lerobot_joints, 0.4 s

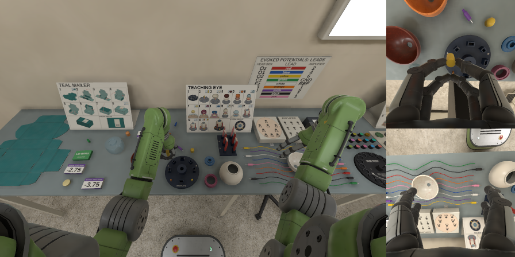R joints 34 -4 82 40 107 163 -18, 451 -451 220, 0 0 -100, 0 100 0, 126, tips 18 -74 147, 18 74 147, -18 74 147, -18 -74 147. L joints -10 -20 82 48 125 141 -135, 485 126 140, 0 0 -100, 0 -100 0, 13, tips 18 14 146, 18 -15 146, -18 -5 147, -18 6 147. Torso joints 802. Base. Head 0 50. Camera 112 0 785, 64 0 -77, 0 -100 0
{"right_j1.pos": 34.4, "right_j2.pos": -4.2, "right_j3.pos": 82.2, "right_j4.pos": 39.9, "right_j5.pos": 106.8, "right_j6.pos": 162.7, "right_j7.pos": -17.5, "right_grip.pos": 100, "right_thumb_x.pos": 18.4, "right_thumb_y.pos": -73.8, "right_thumb_z.pos": 146.7, "right_index_x.pos": 18.4, "right_index_y.pos": 73.7, "right_index_z.pos": 146.7, "right_middle_x.pos": -18.4, "right_middle_y.pos": 73.7, "right_middle_z.pos": 146.7, "right_ring_x.pos": -18.4, "right_ring_y.pos": -73.6, "right_ring_z.pos": 146.7, "left_j1.pos": -10.0, "left_j2.pos": -19.8, "left_j3.pos": 81.6, "left_j4.pos": 48.1, "left_j5.pos": 125.1, "left_j6.pos": 141.4, "left_j7.pos": -135.0, "left_grip.pos": 10, "left_thumb_x.pos": 18.4, "left_thumb_y.pos": 14.3, "left_thumb_z.pos": 146.3, "left_index_x.pos": 18.4, "left_index_y.pos": -14.5, "left_index_z.pos": 145.7, "left_middle_x.pos": -18.4, "left_middle_y.pos": -5.2, "left_middle_z.pos": 146.6, "left_ring_x.pos": -18.4, "left_ring_y.pos": 5.8, "left_ring_z.pos": 146.6, "t1.pos": 802.3, "forward.pos": 0.0, "left.pos": 0.0, "turn_left.pos": 0.0, "pan.pos": 0.1, "tilt.pos": 50.0}

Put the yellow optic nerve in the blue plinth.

{"right_j1.pos": 34.4, "right_j2.pos": -4.0, "right_j3.pos": 82.0, "right_j4.pos": 39.9, "right_j5.pos": 106.8, "right_j6.pos": 162.6, "right_j7.pos": -17.4, "right_grip.pos": 100, "right_thumb_x.pos": 18.4, "right_thumb_y.pos": -73.8, "right_thumb_z.pos": 146.7, "right_index_x.pos": 18.4, "right_index_y.pos": 73.6, "right_index_z.pos": 146.7, "right_middle_x.pos": -18.4, "right_middle_y.pos": 73.6, "right_middle_z.pos": 146.7, "right_ring_x.pos": -18.4, "right_ring_y.pos": -73.6, "right_ring_z.pos": 146.7, "left_j1.pos": -18.2, "left_j2.pos": -24.6, "left_j3.pos": 76.6, "left_j4.pos": 56.1, "left_j5.pos": 127.8, "left_j6.pos": 137.8, "left_j7.pos": -124.1, "left_grip.pos": 0, "left_thumb_x.pos": 18.4, "left_thumb_y.pos": 5.8, "left_thumb_z.pos": 143.2, "left_index_x.pos": 18.4, "left_index_y.pos": -3.1, "left_index_z.pos": 140.8, "left_middle_x.pos": -18.4, "left_middle_y.pos": 8.7, "left_middle_z.pos": 139.6, "left_ring_x.pos": -18.4, "left_ring_y.pos": -8.1, "left_ring_z.pos": 140.2, "t1.pos": 802.3, "forward.pos": -0.1, "left.pos": -0.1, "turn_left.pos": 0.0, "pan.pos": -0.1, "tilt.pos": 50.0}
